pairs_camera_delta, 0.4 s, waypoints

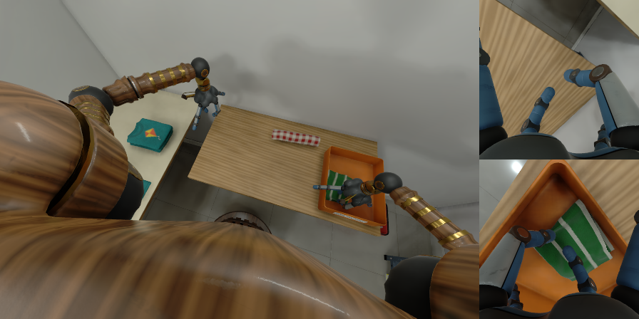R 536 198 891, -8 39 92, 30 -87 39, 25, tips 0 -22 179, 146 0 158, 0 22 179, -146 0 158. L -173 -278 979, -1 41 91, -86 -47 20, 30, tips 0 25 179, 145 0 158, 0 -25 179, -146 0 157. Base. Camera 1780, 0 -42 -91

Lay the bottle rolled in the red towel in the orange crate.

R: position x=+21 y=-110 z=-83 rotation rx=-0.1 ry=-0.1 rz=+0.0 grip=+1 thumb thumb_x=+0 thumb_y=+0 thumb_z=+0 index index_x=+0 index_y=+0 index_z=+0 middle middle_x=+0 middle_y=-1 middle_z=+0 ring ring_x=+0 ring_y=+0 ring_z=+0 | L: rotation rx=+0.0 ry=+0.1 rz=+0.0 thumb thumb_x=+0 thumb_y=+0 thumb_z=+0 index index_x=+1 index_y=+0 index_z=-1 middle middle_x=+0 middle_y=-1 middle_z=+0 ring ring_x=+0 ring_y=+0 ring_z=+0 | base forward=+0 left=+0 turn_left=+0.0
